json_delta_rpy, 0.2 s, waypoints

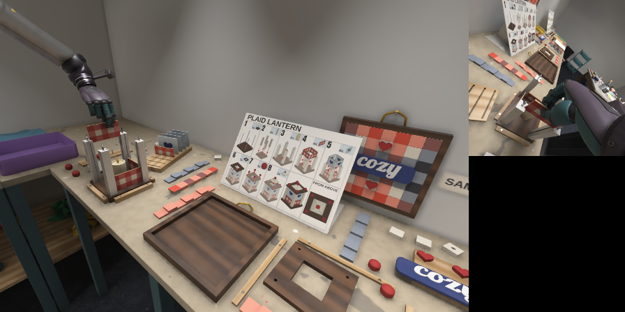R 486 207 226, 1 -11 -99, 12 -99 12, 0, tips 15 41 125, 23 54 125, 7 54 125, -10 43 56, -22 42 51. Base. Camera 239 -646 466, 67 62 -41, 69 -72 4

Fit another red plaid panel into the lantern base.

{"arm": {"position": {"x": 0.3, "y": 0.5, "z": -25.4}, "rotation": {"roll": -3.1, "pitch": 1.0, "yaw": 0.0}, "thumb": {"thumb_x": 0.0, "thumb_y": 13.5, "thumb_z": -5.0}, "index": {"index_x": -1.3, "index_y": -6.5, "index_z": -2.5}, "middle": {"middle_x": -1.0, "middle_y": -7.5, "middle_z": -4.0}, "ring": {"ring_x": -0.2, "ring_y": -0.6, "ring_z": -0.2}, "little": {"little_x": 0.4, "little_y": 0.0, "little_z": -0.1}}, "base": {"forward": 0.0, "left": 0.1, "turn_left": 0.0}}
